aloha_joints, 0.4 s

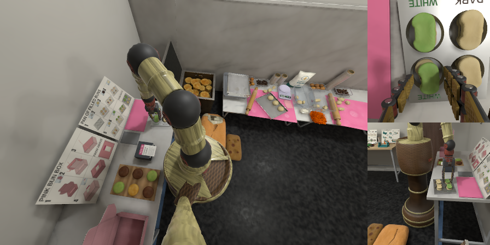R joints 23 26 49 88 0 18 -144, 485 -190 52, 0 0 -100, -86 -51 0, 56. Torso joints 340. Base. Camera 11 136 1031, 23 -37 -90, -85 -53 0
[0.397, 0.445, 0.857, 1.527, -0.002, 0.311, -2.505, 0.43, 0.340, 0.000, 0.000, 0.000]

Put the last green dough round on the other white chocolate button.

[0.394, 0.437, 0.855, 1.533, -0.002, 0.316, -2.503, 0.43, 0.340, 0.000, 0.000, 0.000]
